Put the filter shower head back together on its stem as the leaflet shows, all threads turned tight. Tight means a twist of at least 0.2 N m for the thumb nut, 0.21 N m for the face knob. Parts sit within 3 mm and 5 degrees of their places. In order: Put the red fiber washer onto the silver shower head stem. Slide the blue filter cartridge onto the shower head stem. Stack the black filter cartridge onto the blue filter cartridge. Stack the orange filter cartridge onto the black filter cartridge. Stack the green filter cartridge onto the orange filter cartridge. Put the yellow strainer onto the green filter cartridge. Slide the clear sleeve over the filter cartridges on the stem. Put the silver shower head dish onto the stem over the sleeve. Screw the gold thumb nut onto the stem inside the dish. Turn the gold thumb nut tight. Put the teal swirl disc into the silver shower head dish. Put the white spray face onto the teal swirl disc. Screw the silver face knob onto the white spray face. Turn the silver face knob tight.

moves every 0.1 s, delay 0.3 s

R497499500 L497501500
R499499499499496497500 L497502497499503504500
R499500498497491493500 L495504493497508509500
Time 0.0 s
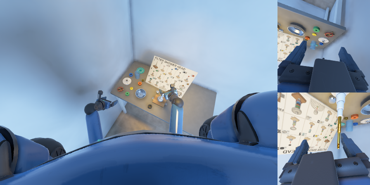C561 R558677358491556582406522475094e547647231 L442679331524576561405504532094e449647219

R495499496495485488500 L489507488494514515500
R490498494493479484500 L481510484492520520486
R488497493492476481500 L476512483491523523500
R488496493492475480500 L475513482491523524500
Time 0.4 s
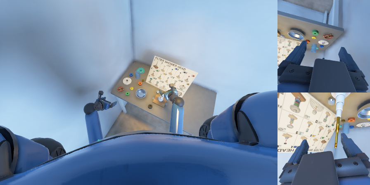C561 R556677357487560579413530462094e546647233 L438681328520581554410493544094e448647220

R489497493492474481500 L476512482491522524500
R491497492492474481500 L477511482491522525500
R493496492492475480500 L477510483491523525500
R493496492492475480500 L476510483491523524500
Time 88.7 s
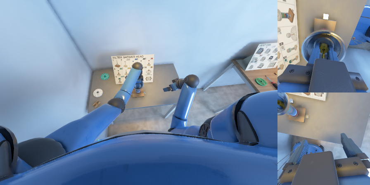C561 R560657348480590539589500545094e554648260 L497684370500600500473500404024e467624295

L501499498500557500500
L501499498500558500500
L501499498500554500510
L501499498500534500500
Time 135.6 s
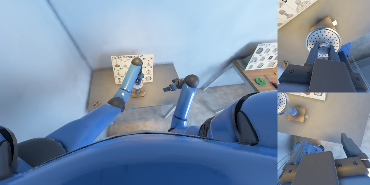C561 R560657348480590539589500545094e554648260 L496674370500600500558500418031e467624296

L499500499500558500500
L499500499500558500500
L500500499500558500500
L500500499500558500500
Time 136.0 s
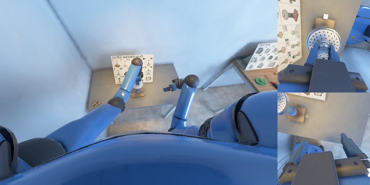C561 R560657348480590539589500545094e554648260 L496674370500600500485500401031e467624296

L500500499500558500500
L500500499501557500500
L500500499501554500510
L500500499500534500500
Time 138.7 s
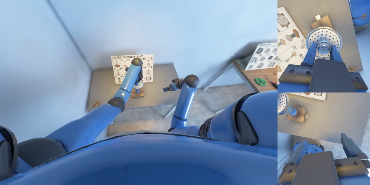C561 R560657348480590539589500545094e554648261 L496674370500600500480500402041e467624296

L500500500500442500500
L500500500500442500500
L500500499500442500500
L500499500500442499500
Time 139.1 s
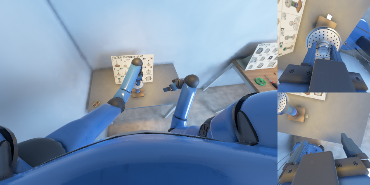C561 R560657348480590539589500545094e554648261 L496674370500600500554500416041e467623296

L500499500500442499500
L499500500500443500500
L500500499500443500500
L500500499500442500500
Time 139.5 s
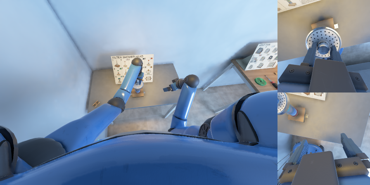C561 R560657348480590539589500545094e554648261 L496674370500600500600500499041e467624296

L500500500499442500500
L500499500500442500500
L500499500500442500500
L500500500500442500500
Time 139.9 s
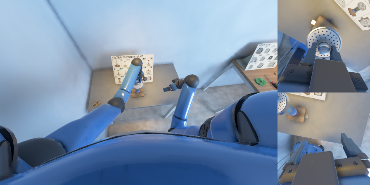C561 R560657348480590539589500545094e554648261 L496674370500600500573500569041e467623296

L500500500500442500500
L500500499500443500500
L500500499500443500500
L500499500500446500479
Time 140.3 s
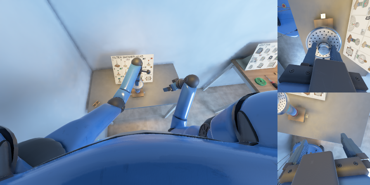C561 R560657348480590539589500545094e554648261 L496674370500600500493500600041e467623296

L500499500500466500500
L500500500500488500500
hold
hold
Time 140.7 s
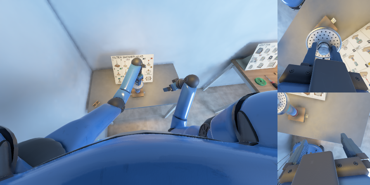C561 R560657348480590539589500545094e554648261 L496674370500600500423500564041e467624296

hold
hold
hold
L500499500500525500500
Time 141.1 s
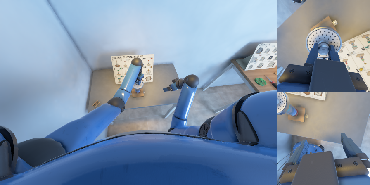C561 R560657348480590539589500545094e554648261 L496674370500600500420500560031e467624296

L500499500500549500500
L500499500500557500500
L500499500500557500500
L500499499500558500500
L500499499500558500500
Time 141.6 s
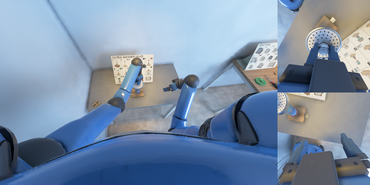C561 R560657348480590539589500545094e554648260 L496674370500600500456500590031e467623296

L500499499500558500500
L500499499500558499500
L500500499500558499500
L500500498500558500500
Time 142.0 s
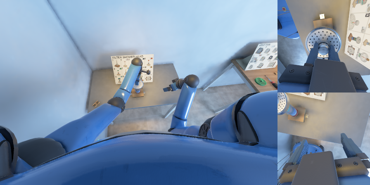C561 R560657348480590539589500545094e554648260 L496674370500600500552500586031e467623296

L500500498500558500500
L500500498500557500500
L500500498500558500500
L499500498500558500500
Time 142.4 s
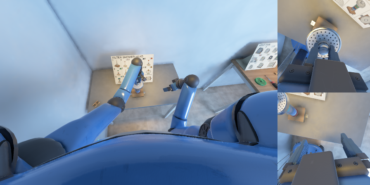C561 R560657348480590539589500545094e554648260 L496674370500600500599500515031e467623296

L499500498500558500500
L499500498500558500500
L499500498499558500500
L499500498500558500500
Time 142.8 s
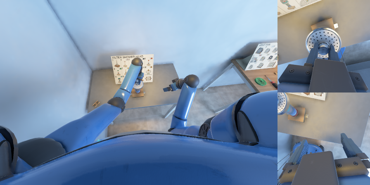C561 R560657348480590539589500545094e554648260 L496674370500600500574500433031e467624296

L499500499500557500500
L499500499500557500500
L498500499500558500500
L498500499500558501500
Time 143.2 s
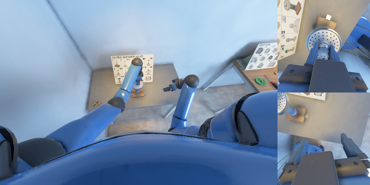C561 R560657348480590539589500545094e554648260 L496674370500600500506500400031e467624296

L499500499500558500500
L499500500500558500500
L499500500500558500500
L499500500500554500510
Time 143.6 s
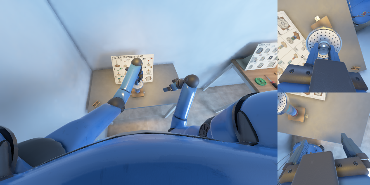C561 R560657348480590539589500545094e553648260 L496674370500600500427500432031e467624296

L499500500500533500500
L499500500500512500500
hold
hold
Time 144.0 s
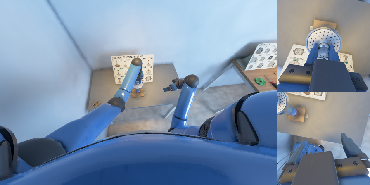C561 R560657348480590539589500545094e554648261 L496674370500600500400500506031e467623296

hold
hold
hold
hold
hold
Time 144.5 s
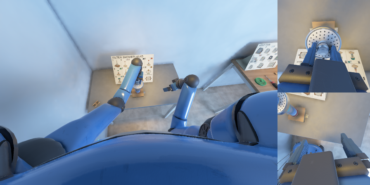C561 R560657348480590539589500545094e554648261 L496674370500600499401500510041e467623296

L500499500500475500500
L500499500500451500500
L500499500500443500500
L500500499500443500500
L500500499500442500500
L500500500500442500500
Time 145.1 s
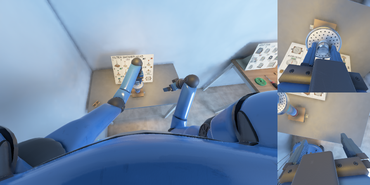C561 R560657348480590539589500545094e554648261 L496674370500600500407500464041e467623296

L500499500500442500500
L500499500500442500500
L500500500500442500500
L500500500500442500500
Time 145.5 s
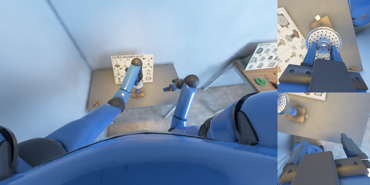C561 R560657348480590539589500545094e554648261 L496674370501600500469500405041e467624296

L500500499500442500500
L500499499500443500500
L500499500500443500500
L500499500500442500500
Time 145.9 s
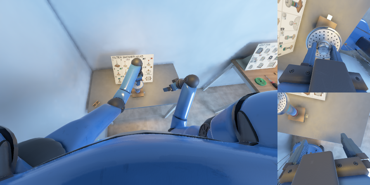C561 R560657348480590539589500545094e554648261 L496674370500600501554500416041e467624296

L500500500500442499500
L500500500500442499500
L500500500500442500500
L500499500500442500500
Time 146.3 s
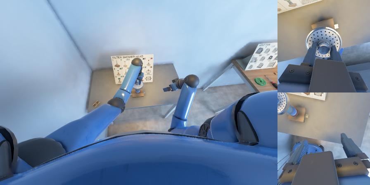C561 R560657348480590539589500545094e554648261 L496674370500600501600500499041e467624296

L500499500500443500500
L500500499500443500500
L500500499500442500500
L500500500500442500500
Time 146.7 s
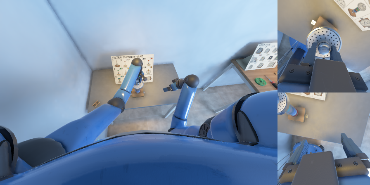C561 R560657348480590539589500545094e554648261 L496674370500600500565500576041e467624296

L500500500500442499500
L500500500500442499500
L500500500500442500500
L500499500500446500479
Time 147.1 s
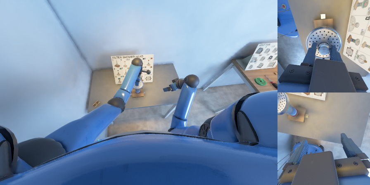C561 R560657348480590539589500545094e554648261 L496674370500600500482500598041e467624296

L500499499500467500500
L500500499500488500500
hold
hold
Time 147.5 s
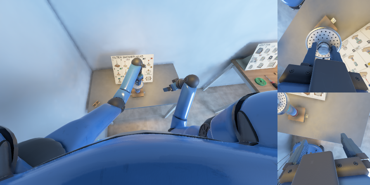C561 R560657348480590539589500545094e554648261 L496674370500600500423500564041e467624296

hold
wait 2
L500500500500525500500
L500500500500549500500
L500500500500557500500
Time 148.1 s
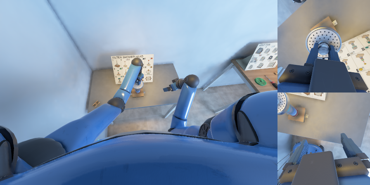C561 R560657348480590539589500545094e554648261 L496674370500600500420500560031e467624296

L501500499500558500500
L501500499500558500500
L501500499500558500500
L501500499501558500500
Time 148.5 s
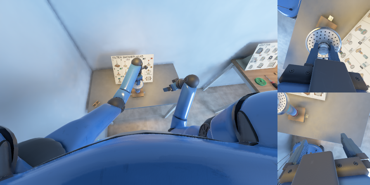C561 R560657348480590539589500545094e554648260 L496674370500600500477500597031e467623296

L501500499501558500500
L501500498500558500500
L500500498500558500500
L500500498500558500500
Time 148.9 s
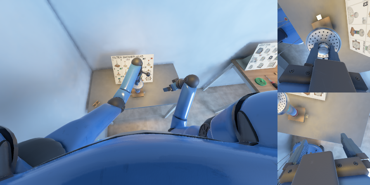C561 R560657348480590539589500545094e554648260 L496674370500600500569500573031e467624296

L500500498500558500500
L500500498500558500500
L500500498500558501500
L499500498500557501500
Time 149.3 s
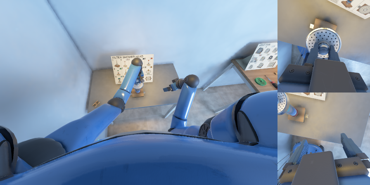C561 R560657348480590539589500545094e554648260 L496674370500600501600500504031e467624296

L499500498500557501500
L499500498500558501500
L499500498500558501500
L499500498500558501500
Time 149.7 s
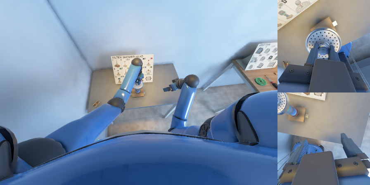C561 R560657348480590539589500545094e554648260 L496674370501600501567500426031e467624296

L499500499500558501500
L499500499500557500500
L499500499500557500500
L499500499500558500500
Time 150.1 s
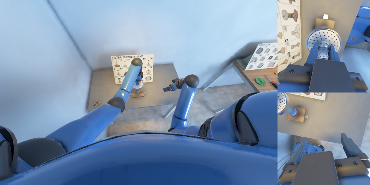C561 R560657348480590539589500545094e554648260 L496674370501600500484500401031e467624296

L499500499501558500500
L499500500501558500500
L499500500500554500510
L499500500500534500500
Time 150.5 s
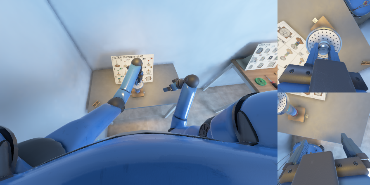C561 R560657348480590539589500545094e554648260 L496674370500600500414500449031e467624296

L500500500500512500500
hold
hold
hold
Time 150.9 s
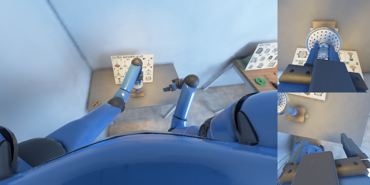C561 R560657348480590539589500545094e554648261 L496674370500600500400500509031e467624296

hold
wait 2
L500500500500476500500
L500500500500451500500
L499500500500443500500
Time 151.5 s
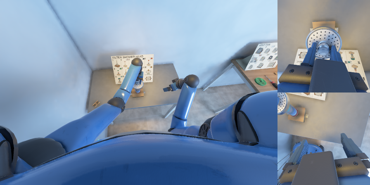C561 R560657348480590539589500545094e554648261 L496674370500600500400500509041e467624296

L499499499500443500500
L500499499500442500500
L501500500500442500500
L500500500500442500500
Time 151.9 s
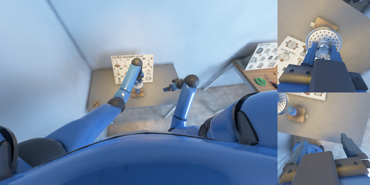C561 R560657348480590539589500545094e554648261 L496674370500600500417500444041e467624296

L500499500500442500500
L500499500500443500500
L500499500500443500500
L500500500500442500500
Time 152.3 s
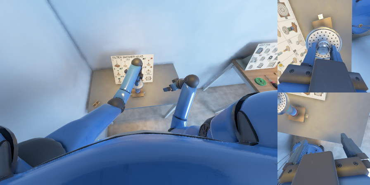C561 R560657348480590539589500545094e554648261 L496674370500600500491500400041e467624296

L500500500500442500500
L500499500500442500500
L500499500500442500500
L500500499500442500500
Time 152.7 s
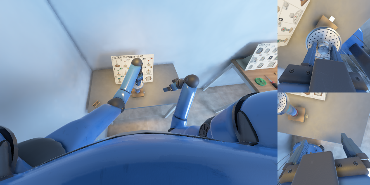C561 R560657348480590539589500545094e554648261 L496674370500600500578500438041e467624296

L500500499500443500500
L499500500500443500500
L499500500501442500500
L500500500501442500500
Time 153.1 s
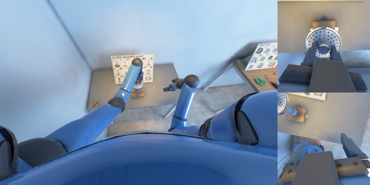C561 R560657348480590539589500545094e554648260 L496674370499600500600501510041e467624296

L500500500500442499500
L500499500500442499500
L500499499500442500500
L500500499500443500500
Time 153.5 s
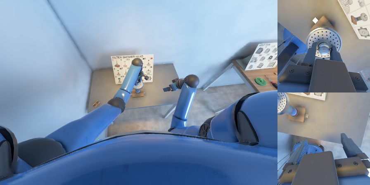C561 R560657348480590539589500545094e554648261 L496674370500600500546500589041e467624296

L500500500500443500500
L500500500500442500500
L500499500500446500480
L500500500500466500500
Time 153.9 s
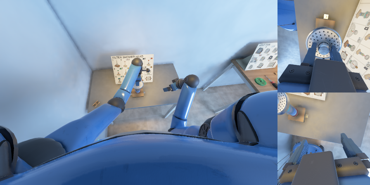C561 R560657348480590539589500545094e554648261 L496674370500600500472500596041e467624296

hold
hold
L500499500501500500500
hold
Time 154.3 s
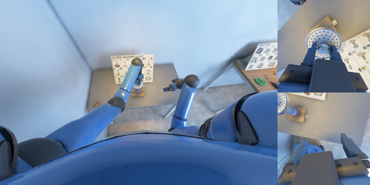C561 R560657348480590539589500545094e554648261 L496674370500600499420500561034e467623296

L500499500500500500500
hold
hold
L500499500500524500500
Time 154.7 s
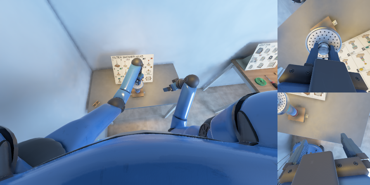C561 R560657348480590539589500545094e554648261 L496674370500600500420500560031e467624296

L500499500500549500500
L500499499500557500500
L500499499500558500500
L500499499500558500500
L500499499500558500500
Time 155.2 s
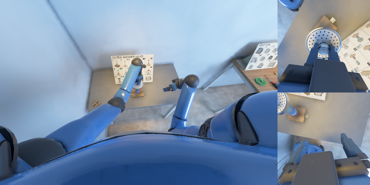C561 R560657348480590539589500545094e554648260 L496674370500600500467500594031e467624296

L500499499500558500500
L500499499500558501500
L500499498500558501500
L500499498500558500500
